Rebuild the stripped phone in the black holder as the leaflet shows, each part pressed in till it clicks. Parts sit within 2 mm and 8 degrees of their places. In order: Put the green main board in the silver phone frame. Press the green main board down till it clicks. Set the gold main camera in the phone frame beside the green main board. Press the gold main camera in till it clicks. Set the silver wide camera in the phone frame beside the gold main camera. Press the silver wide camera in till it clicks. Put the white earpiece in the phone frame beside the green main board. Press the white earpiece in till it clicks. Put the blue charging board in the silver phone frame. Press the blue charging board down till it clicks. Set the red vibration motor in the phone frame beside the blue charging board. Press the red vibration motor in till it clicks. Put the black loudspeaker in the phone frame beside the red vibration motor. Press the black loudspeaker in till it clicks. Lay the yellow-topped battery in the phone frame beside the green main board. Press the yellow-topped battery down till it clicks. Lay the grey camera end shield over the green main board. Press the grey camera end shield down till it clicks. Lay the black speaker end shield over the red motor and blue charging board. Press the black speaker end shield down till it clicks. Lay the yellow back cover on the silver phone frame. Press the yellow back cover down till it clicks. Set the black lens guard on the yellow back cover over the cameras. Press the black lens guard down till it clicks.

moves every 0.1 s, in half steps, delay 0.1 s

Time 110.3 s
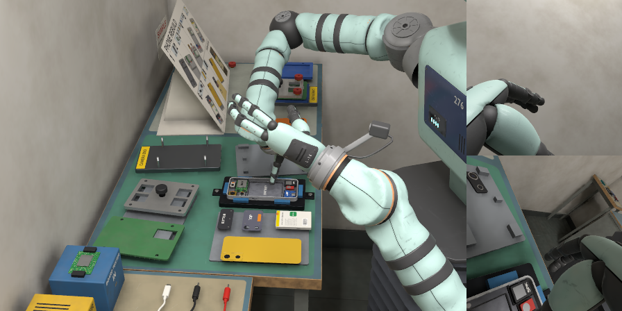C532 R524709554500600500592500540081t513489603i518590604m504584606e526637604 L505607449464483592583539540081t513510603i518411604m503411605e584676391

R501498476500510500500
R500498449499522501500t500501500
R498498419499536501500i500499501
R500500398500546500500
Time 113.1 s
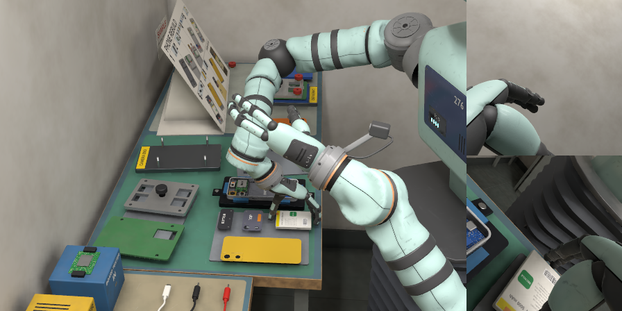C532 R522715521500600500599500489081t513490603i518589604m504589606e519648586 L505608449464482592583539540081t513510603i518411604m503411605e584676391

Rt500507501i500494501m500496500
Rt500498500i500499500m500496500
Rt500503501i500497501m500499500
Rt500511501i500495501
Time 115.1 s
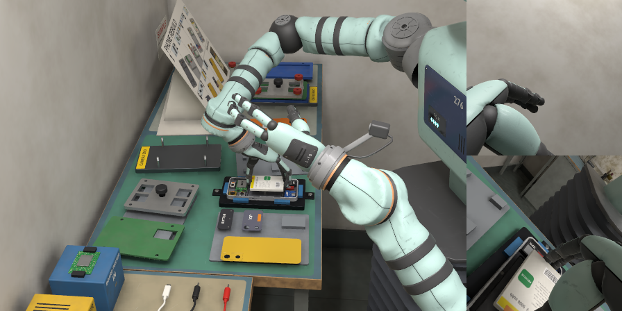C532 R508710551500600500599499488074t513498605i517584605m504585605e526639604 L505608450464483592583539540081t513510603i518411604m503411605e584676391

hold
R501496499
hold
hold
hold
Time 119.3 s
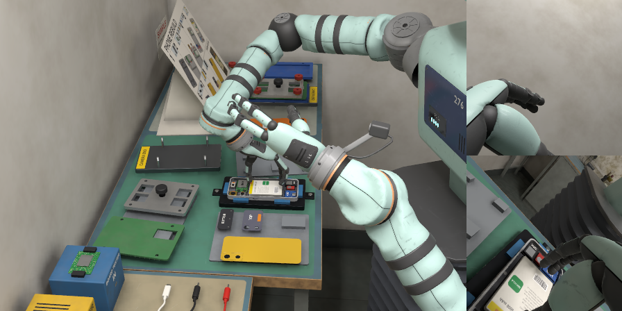C532 R508709551501600501599499489059t513504605i518575606m504576605e525638603 L505608449464483592583539540081t513510603i518411604m503411605e585676391

R503502500t500505500i500495500m500495500
R503502500500500503500t500506500i500496500m500498500
R503500500t501521497i500486499m500493499
R503500500t500502500i500498500m500498500
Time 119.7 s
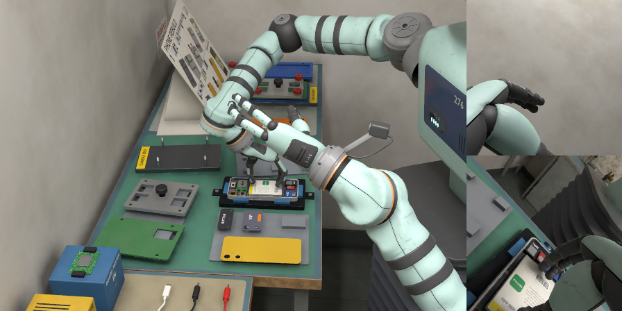C532 R508710551500600501599500489045t513511605i517569605m504568605e525639603 L505608449464483592583539540081t513510603i518411604m503411605e585676391

R503502500t500495500m500501500
R503504500t499490501
R503506500499500501500
R503510500
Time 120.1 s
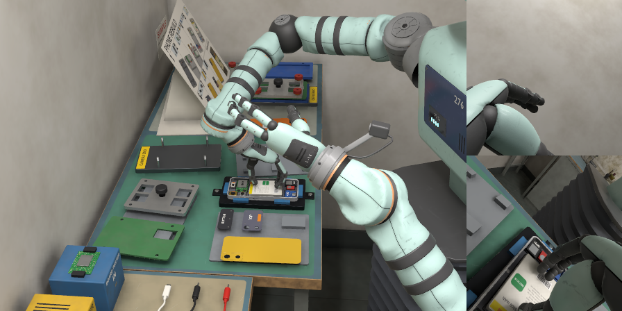C532 R508711551500600501599500489041t513514604i518567605m504567605e525639603 L505608449464483592583539540081t513510603i518411604m503411605e585676391

R503514500
R503520500t500499500i500501500
R501526501
R501530501
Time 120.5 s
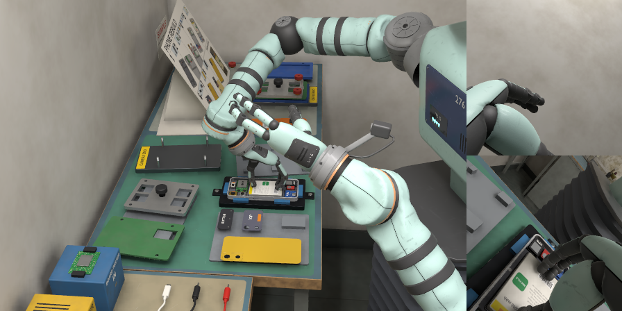C532 R509712551499600500599501489043t513511605i518566605m504567605e526640603 L505607449464482592583539540081t513510603i518411604m503411605e585676391

R497500503
Ri500503501
Rm499501501
hold
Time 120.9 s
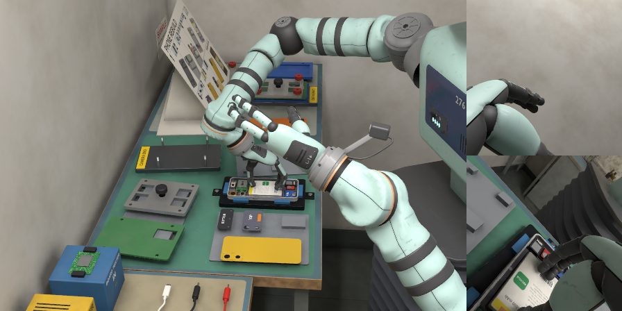C532 R508712551500600500599500489044t513511604i518568605m504568605e525640603 L504608449464483592583539540081t513510603i518411604m503411605e584676391

hold
R503500500
Ri500500501
R501494499
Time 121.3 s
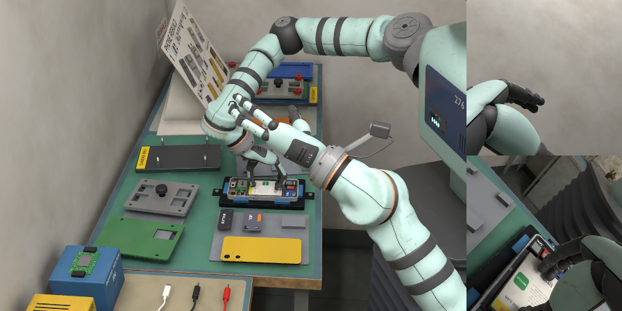C532 R508712551500600500599500489044t513511605i518568605m503567605e526640603 L505607449464482592583539540081t513510603i518411604m503411605e585676391

R503486500
R503478500i500500499
R503474500m501500500
R503482500
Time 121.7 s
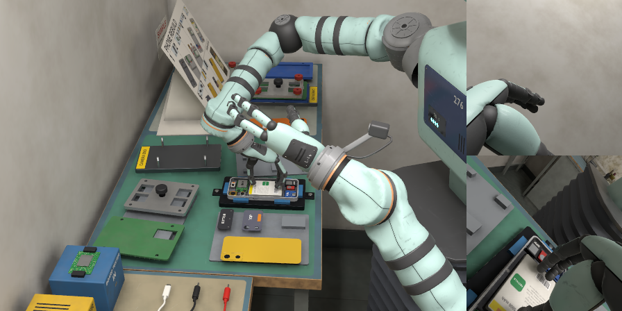C532 R508710551499600500599501489044t513511605i518568606m503568606e526639603 L505608449464483592583539540081t513510603i518411604m503411605e585676391

R503492500
hold
hold
hold
Rt500499500i499502501m500497499
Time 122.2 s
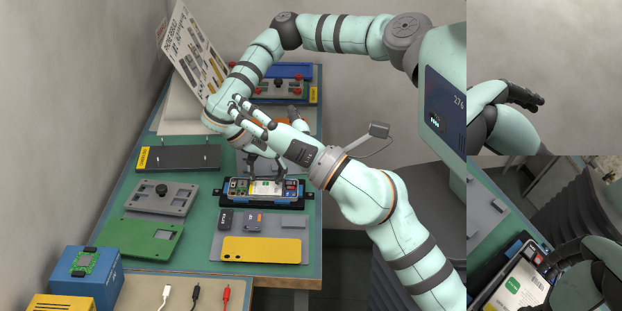C532 R508708551499600500599501489044t513511605i518568605m504568606e526638604 L505608449464483592583539540081t513510603i518411604m503411605e585676391

Rt500493501i498508501m500486492
Rt500485500i497515500m500475479
Rt500482499i496517498m501474465
Rt500486498i497513498m502484470
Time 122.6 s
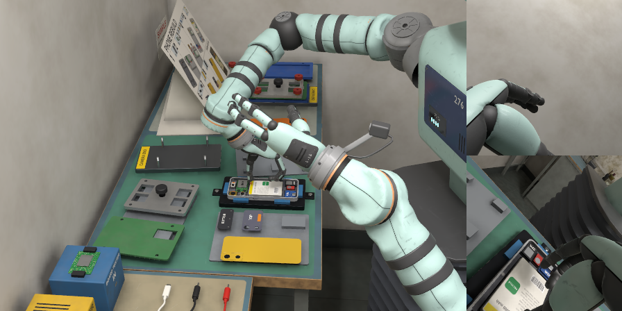C532 R508708551499600500599501489050t513501605i515580606m503547591e526638604 L505607449464483592583539540081t513510603i518411604m503411605e585676391

Rt500492498
Rm500497493
Rm500499495
Rm500500496
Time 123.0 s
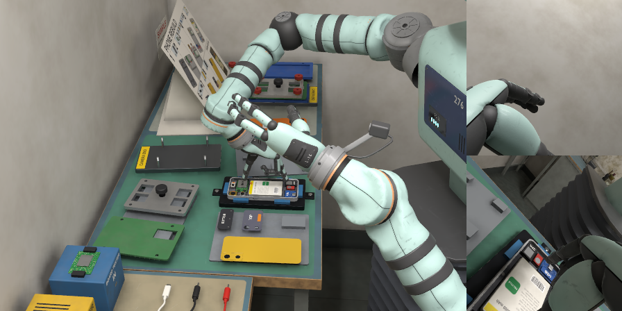C532 R508708551499600500599501489059t513490603i513588604m505536566e526638604 L505607449464483592583539540081t513510603i518411604m503411605e585676391

R500498494t500508500i499495501
R497498483t500512497i499490496
R491496463t500514491i500488491
R483496438t500506494i500491489
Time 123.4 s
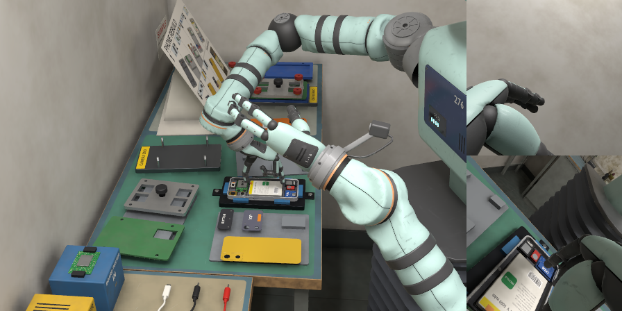C532 R507708548500600500599500489045t513500602i512578605m505536563e525638602 L505607450464483592583539540081t513510603i518411604m503411605e585676391

R477498421500500500500t500504494i500498494
R477498415t500503498i500499500
R482502425500500500500t500509497i501493500m500500498
R484510442t500500499i500500499m500501500
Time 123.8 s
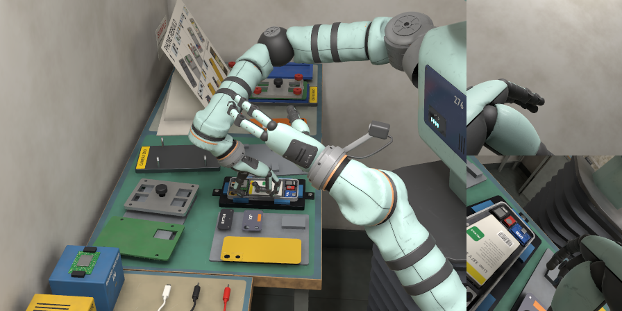C532 R502708530501600500599500489033t513508595i513571597m505536562e517642585 L505608449464482592583539540081t513510603i518411604m503411605e585676391

R490518459t500498499i500502498
R496522476m500500501
R499518487
R499508496
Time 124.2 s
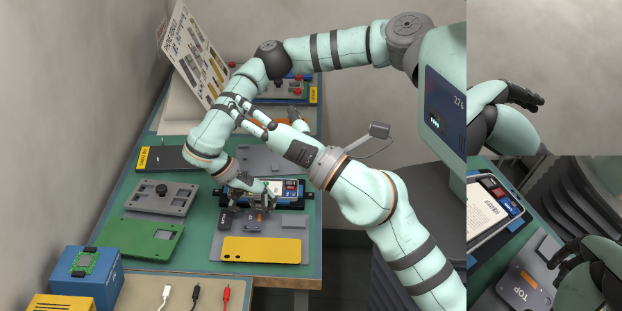C532 R500713523500600501599500489036t513506594i513573595m505537562e516645579 L505608449464482592583539540081t513510603i518411604m503411605e585676391

hold
hold
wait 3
R503498503
hold
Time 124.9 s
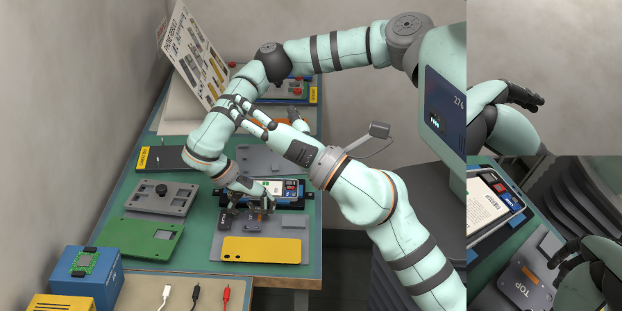C532 R499713523500600500599500489036t513506594i513573595m505537563e516646578 L505608449464483592583539540081t513510603i518411604m503411605e585676391

hold
R504506501
R504516501
R503520500
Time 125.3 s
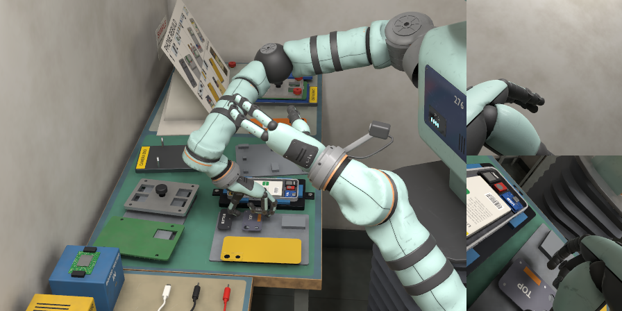C532 R500715523500600500599500489036t513506594i513573595m505537563e516647578 L505608449464482592583539540081t513510603i518411604m503411605e585676391

R501518501
hold
R503500500
hold
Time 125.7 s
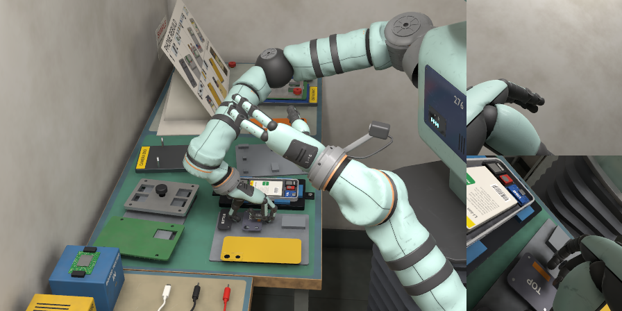C532 R500718523500600500599500489036t513506594i513573595m505537563e516649577 L505608449464483592583539540081t513510603i518411604m503411605e585676391

hold
Rt500502498i500497497
Rt500505497i500495497
Ri500495497
Rt500504498i500496499
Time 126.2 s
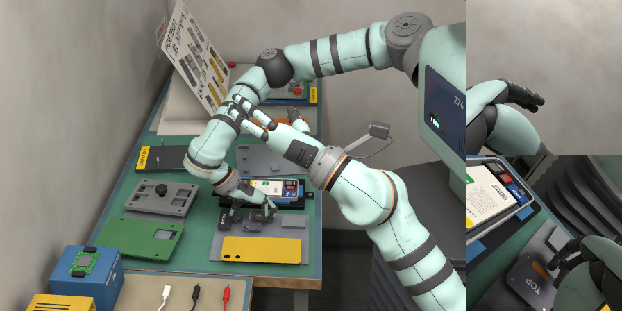C532 R500718523500600500599500489031t513509592i513569592m505537563e516649577 L505608449464482592583539540081t513510603i518411604m503411605e585676391

Rt500503499i500496500
Rt501506499i501495500
Rt501505500i501495500
Rt501500500i500499500
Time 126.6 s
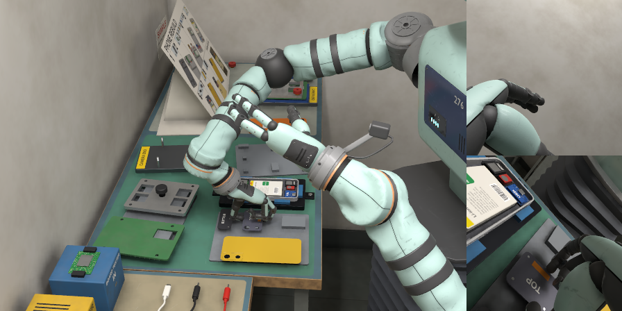C532 R500718523500600500599500489024t513514590i513564592m505537563e516649577 L505608449464482592583539540081t513510603i518411604m503411605e585676391

Rt500502500i500497499m500500498
Rm500500497
R501498501t500504499i501496499
R501488501m500500497
R500478503
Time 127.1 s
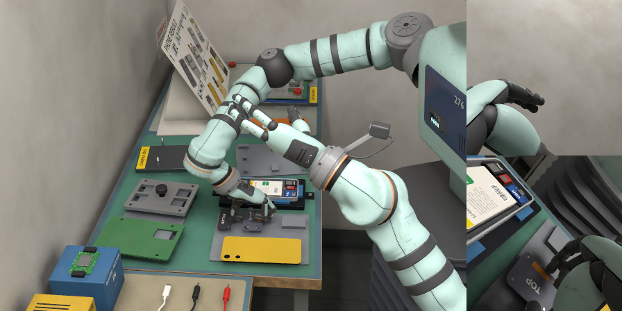C532 R500718523500600500599500489024t513514591i513564591m505537560e516649577 L505608449464482592583539540081t513510603i518411604m503411605e585676391

R500476508i500495499m500500497
R499480518e500482511
R493486541499500499500
R487490561m500500498
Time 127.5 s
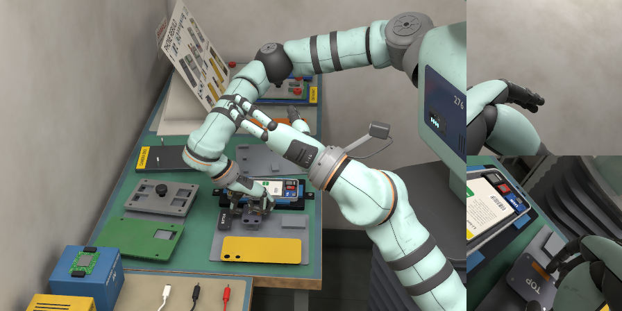C532 R499714525500600500599500489024t513514591i513564592m505537557e516646579 L505608449464482592583539540081t513510603i518411604m503411605e585676391

R483492574
R483494579
R485494578500502500500
R485494572
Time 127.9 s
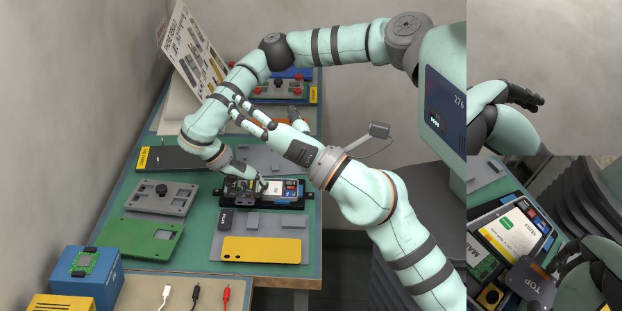C532 R496713540501600499599499489024t513514590i513564592m505537555e519644589 L505608449464483592583539540081t513510603i518411604m503411605e585676391

R487494555
R494496534
R499496516
hold
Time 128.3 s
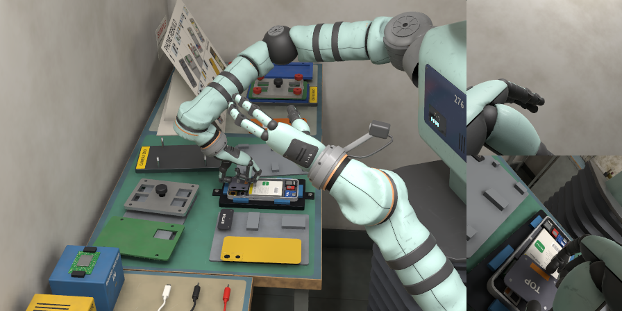C532 R493712552501600499599499488024t513514591i513564592m505537555e521643595 L505607449464483592583539540081t513510603i518411604m503411605e585676391

hold
hold
hold
hold
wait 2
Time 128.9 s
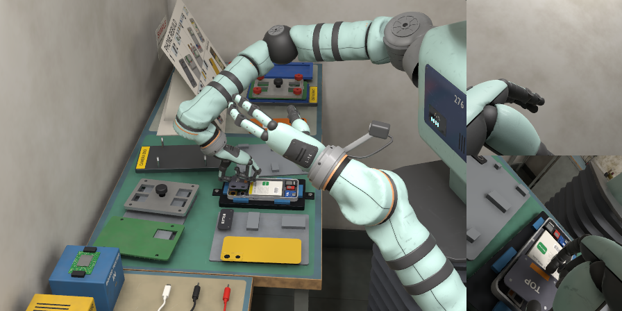C532 R493712553501600499599499488024t513514590i513564592m505537555e521643595 L505608449464483592583539540081t513510603i518411604m503411605e585676391

R501500499510500499500
R500502497518500496500
R500504497520500494500
R501504499517500494500
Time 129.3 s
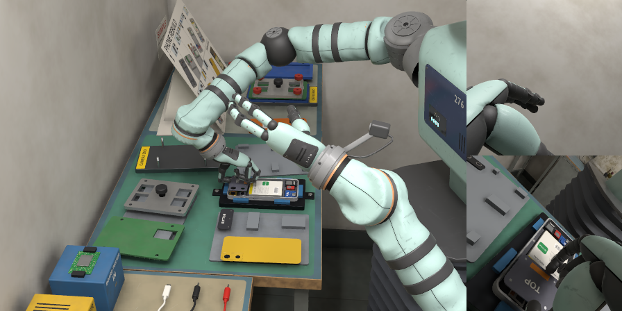C532 R493713553504599510599498488024t513514590i513564592m505537555e519643590 L505608449464483592583539540081t513510603i518411604m503411605e585676391

R503506500511500497500
R503508500
hold
R501500501500500500500
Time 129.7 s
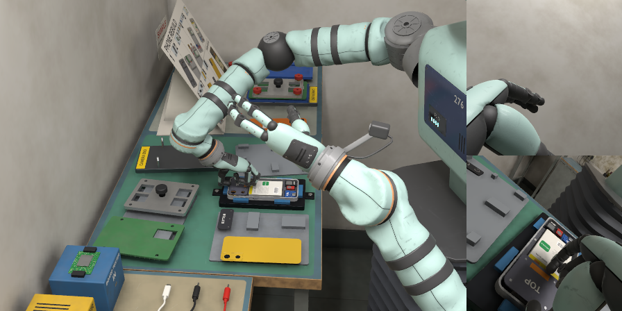C532 R493715553505599515599497488024t514514591i513564592m505537555e518643588 L505608449464483592583539540081t513510603i518411604m503411605e585676391

R503498500
hold
Rm500501499
Rt499502500i500498499m500500501
Rt499498500i500502499m500500505
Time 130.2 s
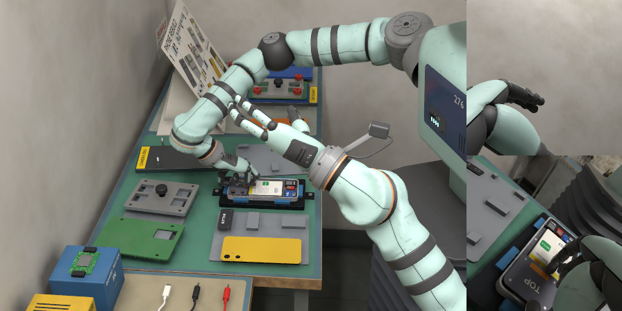C532 R493715553505599515599497488024t514514591i513564592m505537554e518644587 L505608449464483592583539540081t513510603i518411604m503411605e585676391

Rt499496500i500505499m500499507
Rt498496500i499506500m500500506
Rt499496500
Rt499496500
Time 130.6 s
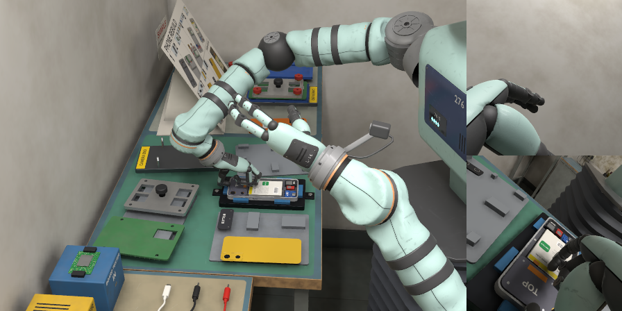C532 R493715553505599515599497488028t513511591i513569591m505536562e518644587 L505607449464482592583539540081t513510603i518411604m503411605e585676391

R501490501
R501482501
R500476500t500499500
R503476500t501501500
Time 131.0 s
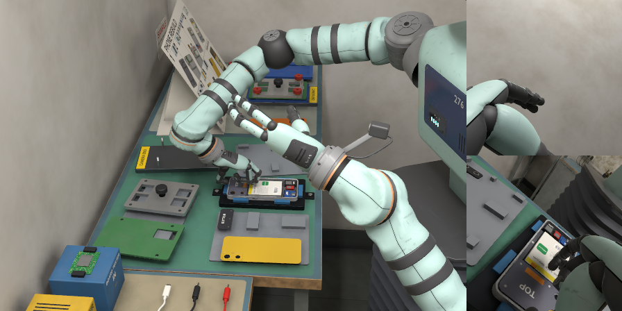C532 R493713553505599515599497488032t512508591i513570591m505537562e518642588 L505608449464483592583539540081t513510603i518411604m503411605e585676391

R504484501
Ri500499500
hold
hold
R500500500497500500500t500505500i500495500
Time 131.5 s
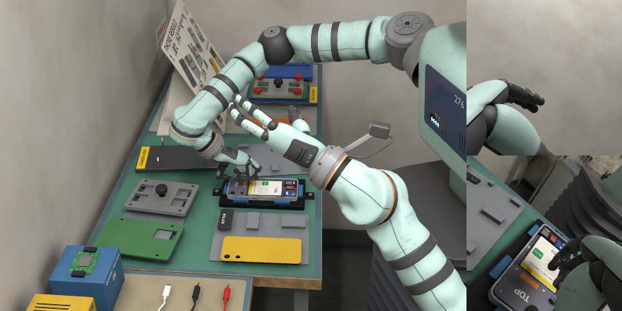C532 R493710553505599515599497488031t513509591i513569591m505537562e518641589 L505608449464483592583539540081t513510603i518411604m503411605e585676391

R500502500494500503500t501511499i501490500
R501502501494500503500t501511499i501488500
R503502500493500501500t501510500i501488500
R503504500492500503500t501506500i501495500
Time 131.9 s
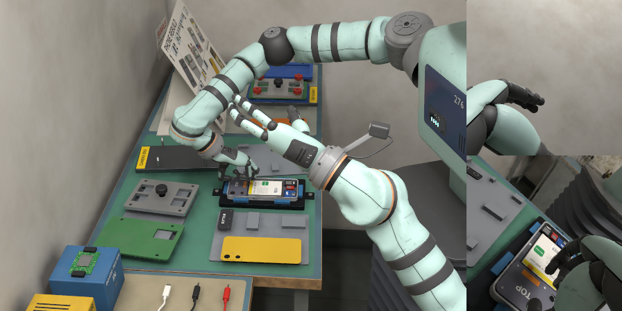C532 R492711553504599511599497488016t514519590i514558592m505537562e519642590 L505607449464483592583539540081t513510603i518411604m503411605e585676391

R501504501492500503500i501496500
R501504501492500503500t500504500
R501504501492500503500t500501498i501492497m500500499
R500502500494500503500t500498500i500499500m500500501e501500501
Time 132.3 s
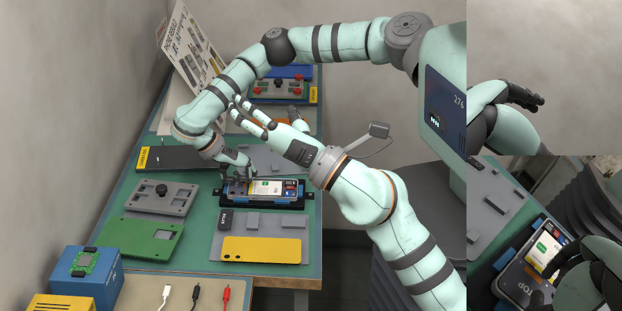C532 R492713553502600506599498488008t514525591i515553592m505537562e520643592 L505608449464483592583539540081t513510603i518411604m503411605e585676391

R501504499494500503500t500500499i500499500m500500501e501500501
R503506500494500503500t501511496i501492496m500500499
R501510501496502501500t500501501i499501501m501500500
R501514501t500499501m501500500
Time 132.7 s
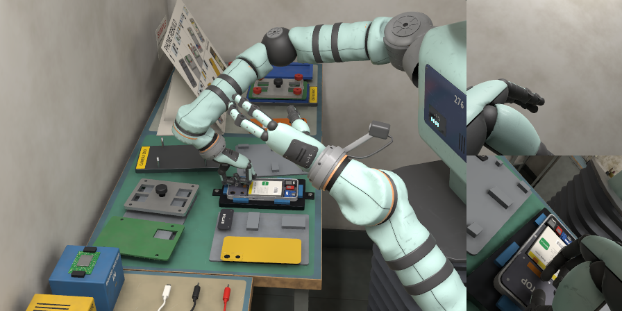C532 R492714552500600501599500488003t515527589i515549590m505537562e521643593 L505608449464483592583539540081t513510603i518411604m503411605e585676391

R503516500t500496502i499506502m500500501
R503520500t500497502i499505502
R503524500i499506503
R503524500t500496504i499507505
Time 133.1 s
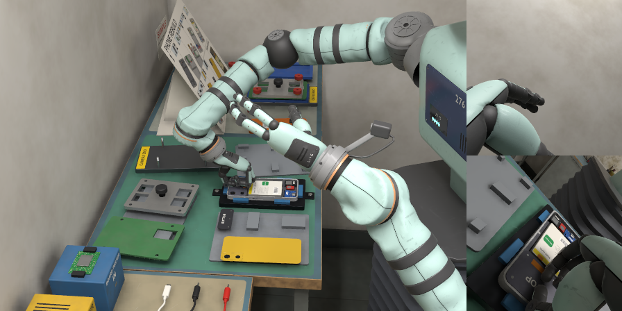C532 R492716552500600500599500488001t515529588i516548588m506536562e521645593 L505607449464482592583539540081t513510603i518411604m503411605e585676391

R503522500i498508506
R501512501t499495505i498509506
R501502501t499495506i497510507
R503488500t499494506i497511507
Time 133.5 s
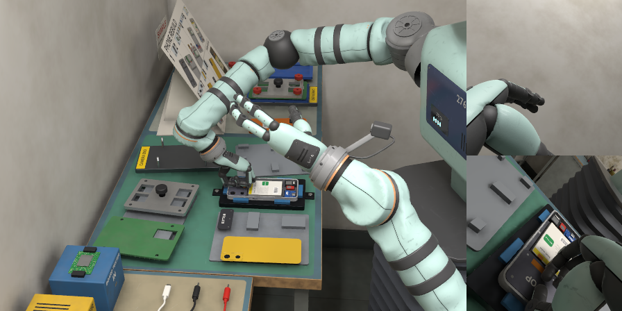C532 R492716552500600500599500488001t515529588i516548588m505537563e521645592 L505608449464482592583539540081t513510603i518411604m503411605e585676391

R506476500t499493505i497510506
R506472500t499496502
R504472501t500501498i500498498
Rt500503497i501494497
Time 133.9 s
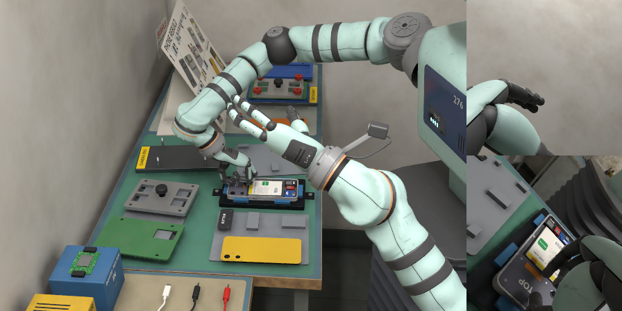C532 R492713552500600500599500488012t514523594i513559596m505537563e521642594 L504608449464483592583539540081t513510603i518411604m503411605e585676391

Ri501494497
R501496499
hold
R501498499t500496500i500504499
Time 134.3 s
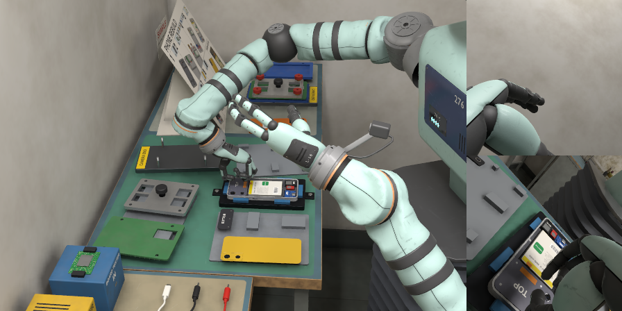C532 R492711552500600500599500488007t514526591i515553592m505537563e521641594 L505607449464483592583539540081t513510603i518411604m503411605e585676391

R499498490t500490500i499510499
R496496476500498500500t499489500i498511500
R490496453i499507500
R484498434
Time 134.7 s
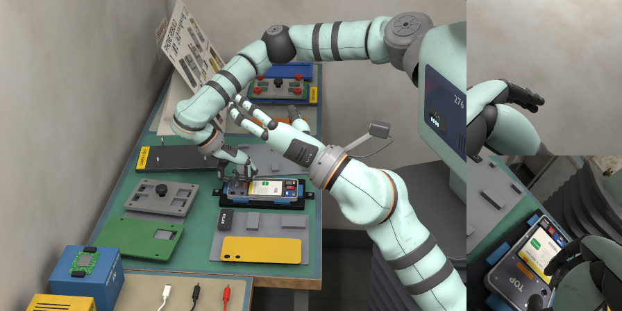C532 R491711550500600500599500488018t514518591i514561592m505537563e520642592 L505607450464483592583539540081t513510603i518411604m503411605e585676391

R482498422500498500500
R483496421
R486500435
R489504452
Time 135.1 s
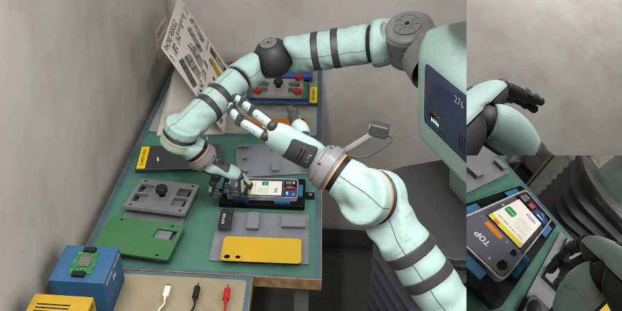C532 R486711532501600500599499490023t513515591i513564592m505537563e515645574 L505608449464482592583539540081t513510603i518411604m503411605e585676391

R493508467
R497508480
R501504490
R503500497
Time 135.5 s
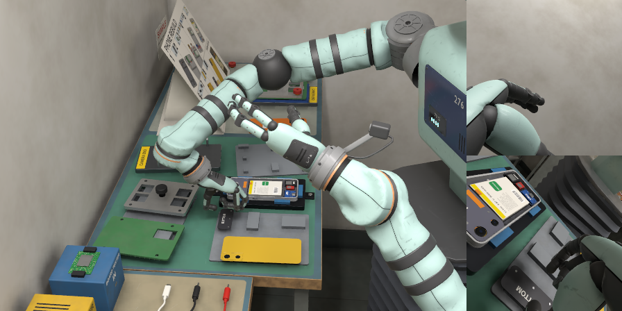C532 R485713525501600500599499489023t513515591i513564592m505537563e514646568 L505608449464482592583539540081t513510603i518411604m503411605e585676391

R501498501
hold
R503498503
R503508503500500503500
R503518503
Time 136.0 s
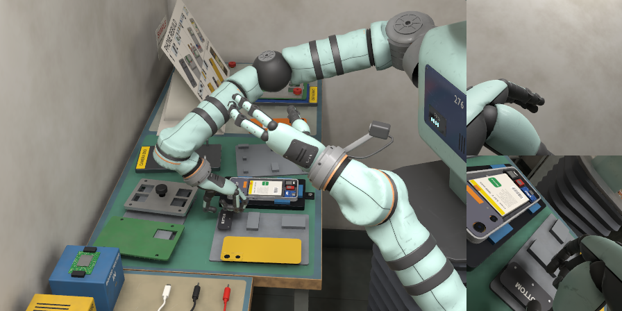C532 R485713525501600500599499489023t513515591i513564592m505537563e514647567 L505608449464482592583539540081t513510603i518411604m503411605e585676391

R503520503499500501500
R503518503
R501510501
hold
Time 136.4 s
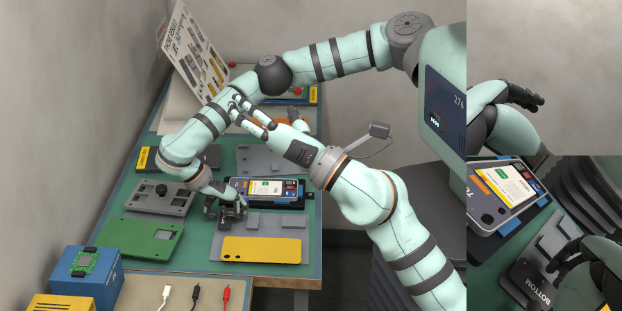C532 R485718525499600500599500489023t513515591i513564592m505537563e515650567 L505608449464483592583539540081t513510603i518411604m503411605e585676391

hold
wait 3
R503496503
hold
hold
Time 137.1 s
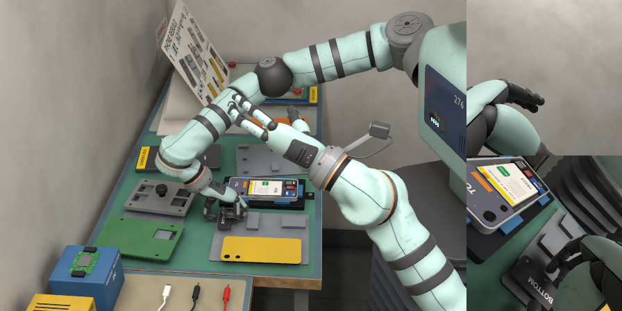C532 R485718525499600500599501489023t513515591i513564592m505537563e515650567 L505608449464482592583539540081t513510603i518411604m503411605e585676391

hold
Rt501505500i501495500
hold
Ri501495500
Ri500495500
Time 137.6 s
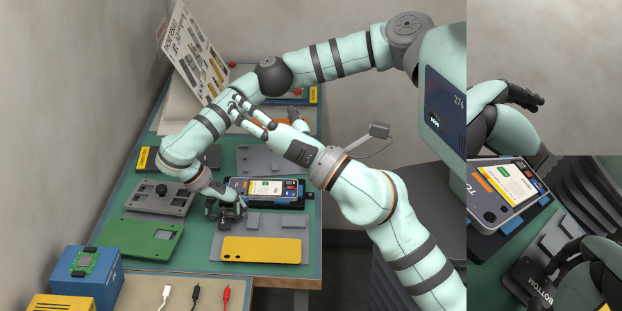C532 R485718525499600500599501489017t514518591i514560592m505537563e515650567 L505608449464482592583539540081t513510603i518411604m503411605e585676391

Rt500502500i500495500
Rt500498500i500499500
Rt500501499i501498499m500500498
Rt500502498i501497498m500500497
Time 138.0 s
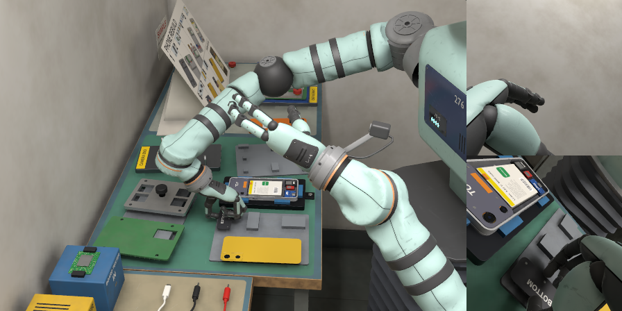C532 R485718525499600500599501489016t514518591i514557592m505537563e515650567 L505608449464482592583539540081t513510603i518411604m503411605e585676391

R501492501t500505499i500496499
R501480501t500504499m500500497
R508474506
R518478510i501495498m500500497
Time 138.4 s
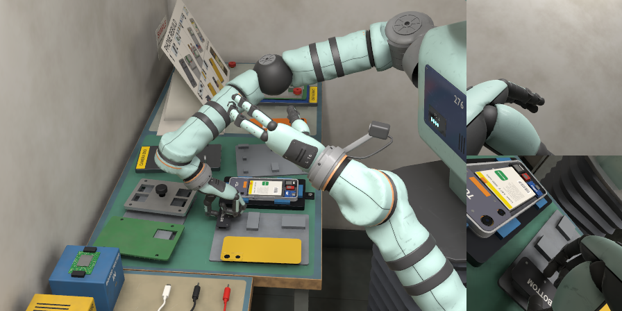C532 R485716525499600500599501490015t514519591i514558592m505537559e515649567 L505608449464482592583539540081t513510603i518411604m503411605e585676391

R533484521
R554490537
R571494545m500500498
R576494548
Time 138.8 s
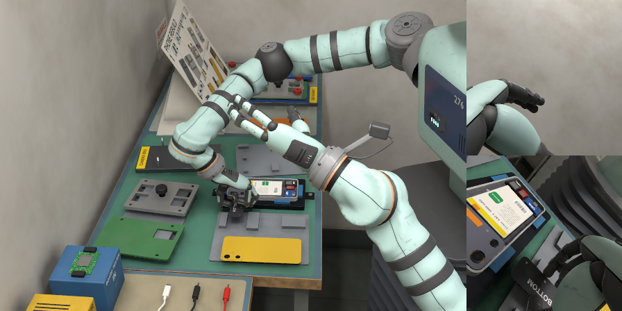C532 R493713531498600500599501489015t514520591i514558592m505537556e516646579 L505608449464482592583539540081t513510603i518411604m503411605e585676391

R578494549
R579496551500502497500
R578496549e531484565
R575494549
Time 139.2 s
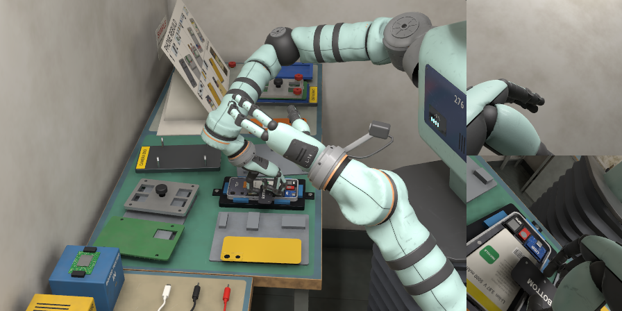C532 R510713542498600500599502489015t514520591i514558592m505537555e523645597 L505608449464483592583539540081t513510603i518411604m503411605e585676391

R564496541
R545496528
R527496516
R513498507
